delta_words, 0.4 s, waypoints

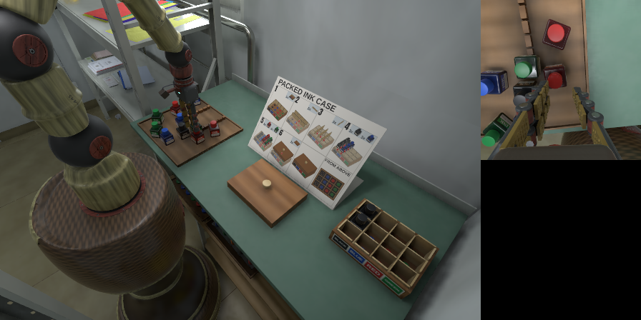R -198 608 791, 2 100 -1, 60 -2 -80, 38. Base. Camera 715, -1 72 70, 100 2 0

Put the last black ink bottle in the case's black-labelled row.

R left 60 down 1 away 48 tipaway 1 tipleft 1 B500500500
